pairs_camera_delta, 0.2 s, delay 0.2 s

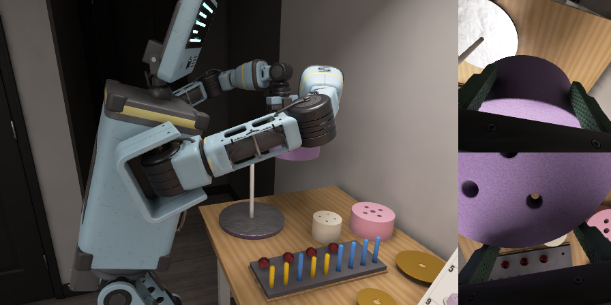R 263 -41 1041, -3 89 46, 95 -12 30, 90. L 205 -92 1195, 7 98 18, 94 -12 31, 90. Base. Camera 1478, -1 -95 -33

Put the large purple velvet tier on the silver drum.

R: position x=-83 y=+7 z=-28 rotation rx=+1.1 ry=-3.0 rz=-0.3 grip=-1 | L: position x=-88 y=+11 z=-41 rotation rx=-1.0 ry=-1.7 rz=-0.9 grip=-1 | base forward=+0 left=+0 turn_left=+0.0
